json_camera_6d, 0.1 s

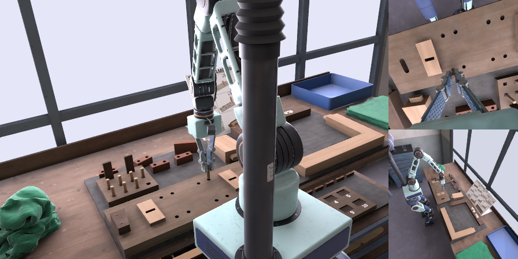R 45 120 1204, 7 91 41, -87 26 -41, 11. Base. Camera 731, -7 -90 -43
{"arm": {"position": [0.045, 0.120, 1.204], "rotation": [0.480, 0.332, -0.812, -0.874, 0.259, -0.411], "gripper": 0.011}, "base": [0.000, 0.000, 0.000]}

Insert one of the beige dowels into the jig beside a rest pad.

{"arm": {"position": [0.045, 0.121, 1.207], "rotation": [0.488, 0.335, -0.806, -0.869, 0.273, -0.412], "gripper": 0.000}, "base": [0.000, 0.000, 0.000]}
